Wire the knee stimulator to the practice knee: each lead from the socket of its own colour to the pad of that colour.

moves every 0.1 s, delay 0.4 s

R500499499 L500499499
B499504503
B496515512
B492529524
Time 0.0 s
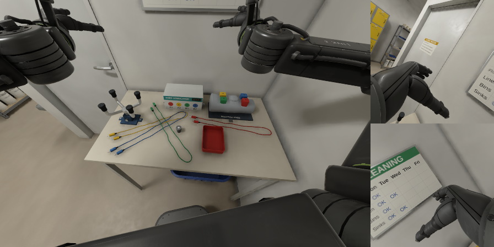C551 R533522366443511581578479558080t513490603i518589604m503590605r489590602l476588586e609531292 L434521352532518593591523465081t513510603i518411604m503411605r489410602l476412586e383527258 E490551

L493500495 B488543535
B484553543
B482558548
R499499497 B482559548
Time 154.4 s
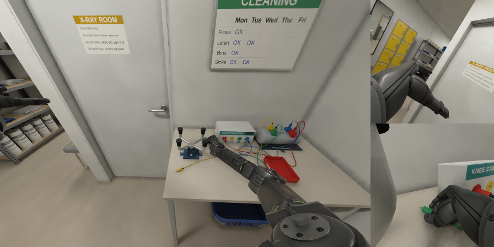C533 R541648422455565561567479571008t514525604i513555605m505537562r491534556l482533550e572603312 L401527323502518598597523493081t513510603i518411604m503411605r489410602l476412586e380533218 E472533

Rt498500500i500498500
Rt498507497i501492497m500500499r500500499l500500499
Rt499514495i502485494m500500497r500500497l500500498
Rt500519492i503482492
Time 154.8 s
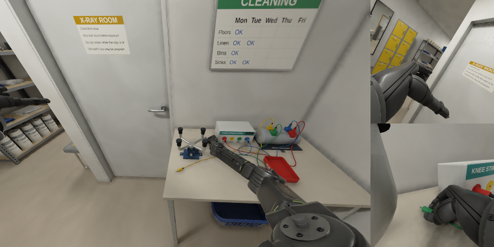C533 R541648422455565561567479571004t515528605i513552606m505537563r491534556l482533550e572603312 L401528323502518598597523493081t513510603i518411604m503411605r489410602l476412586e380533218 E472533

Rt500518493m500500497l501500498
Rm500500497r500500498l501500498
Rt499512496i502488496r500500498
Rt499510497i502490497m500500497r500500498l500500498
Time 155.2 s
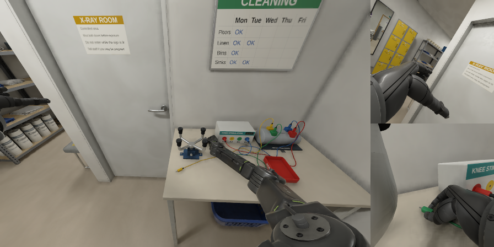C533 R541648422455565561567479571001t515529604i513550605m505537561r491534554l482533549e572603312 L401528323502518598597523493081t513510603i518411604m503411605r489410602l476412586e380533218 E472533

Rt498507498i501493498r500500498l500500498
Rm500500498r500500498
Rt498509497i501491497m500500498r500501498l500500498
R501498499t499512496i502488496m500500498r500501498l500501498
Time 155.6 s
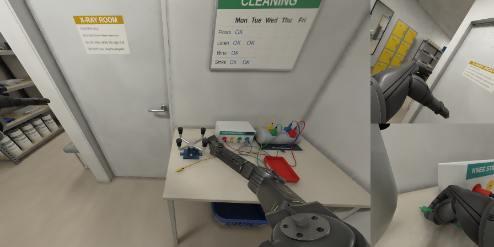C533 R541648422455565561567479571001t515529604i513550605m505537558r492534551l483533547e572603312 L401528323502518598597523493081t513510603i518411604m503411605r489410602l476412586e380533218 E472533

R502490495500501500500t499514495i502487495m500500498
R503479490t499511496i502489496r500501499
R506463478500502501500t500507498i501493498r500501499l500501499e538484491
R508450465500503501500t501507498e550476486
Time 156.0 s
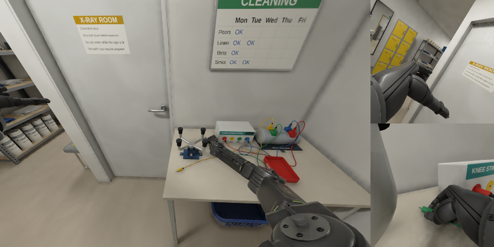C533 R541648422455565561567479571002t515529604i513550605m505537555r492534549l482533544e572603312 L401528323502518598597523493081t513510603i518411604m503411605r489410602l476412586e380533218 E472533

R511439453500505501500t502510497i502491497r500501499e558467482
R514435446500507502500t502512496i502488496e557460480
R526437448500509503500t502513496i502486495
R541444454500512504500t502515495i502485494
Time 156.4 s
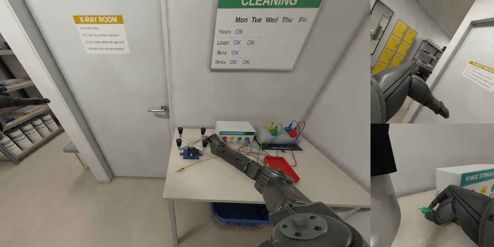C533 R542639417457565562569480570002t513529604i513550605m505537553r492535547l482535543e581599309 L401527323502518598597523493081t513510603i518411604m503411605r489410602l476412586e380533217 E472533

R559458465500515505500t503517493i503484493
R573474476501517505500t503518493i503483493
R580493484500518505500
R583510490500520505500
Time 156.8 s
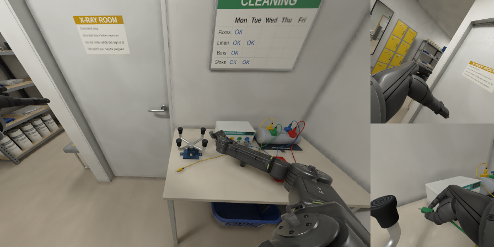C533 R550620402461564566576481563001t513530604i513550605m505537553r492536547l482535543e599586303 L401528323502518598597523493081t513510603i518411604m503411605r489410602l476412586e380533218 E472533

R579527495498522505500
R572541500497524505500
R556549507496524505500e491540501
R540552513496522504500
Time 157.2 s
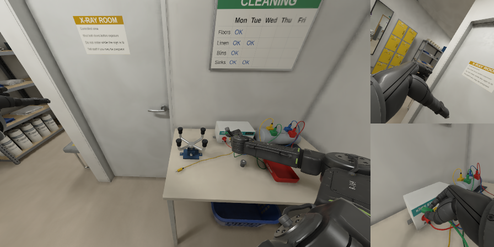C533 R572616396470562573587486548001t514530604i513550605m505537553r492536547l482535543e609568298 L401528323502518598597523493081t513510603i518411604m503411605r489410602l476412586e380533218 E472533

R523545517497517503500
R510536517498512502500
R503522512
hold
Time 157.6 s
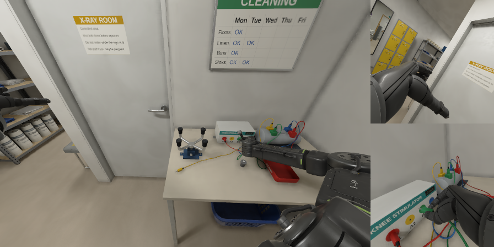C533 R592629398484563576596492526001t514530604i513550605m505537553r492536547l482535543e607574298 L401527323502518598597523493081t513510603i518411604m503411605r489410602l476412586e380533218 E472533

R500504502
Rt501512496i502489496m500501499
Rt501507498i501493498
hold
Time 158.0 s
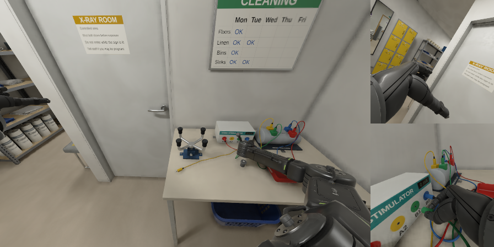C533 R595638403491564576598494517001t515530604i513550605m505537553r492536547l482535543e602586300 L401528323502518598597523493081t513510603i518411604m503411605r489410602l476412586e380533218 E472533

hold
hold
hold
hold
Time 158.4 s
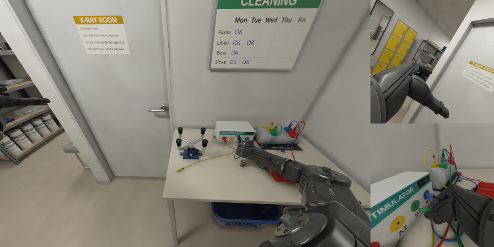C533 R595639403491564576598494516002t515530604i513550605m505538552r492536547l482535543e601587300 L401527323502518598597523493081t513510603i518411604m503411605r489410602l476412586e380533218 E472533

hold
hold
R498497501500502500500
R497496503500504500500
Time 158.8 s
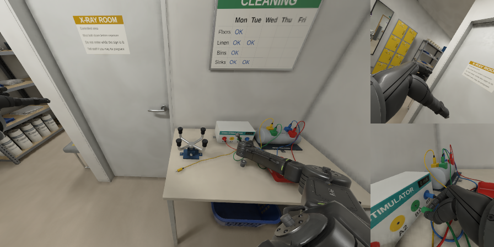C533 R595639403491564576598494516002t515530604i513550605m505538552r492536547l482535543e601587300 L401527323502518598597523493081t513510603i518411604m503411605r489410602l476412586e380533218 E472533

R498496506
R499497508
R500498508
R499499507
R499499504
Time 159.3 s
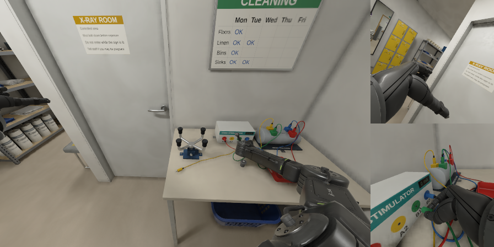C533 R595638404493565576599494514002t515530604i513550605m505538552r492536547l482535543e599588301 L401527323502518598597523493081t513510603i518411604m503411605r489410602l476412586e380533218 E472533

hold
hold
Rt500509497i502490497
Rt500511496i502488496
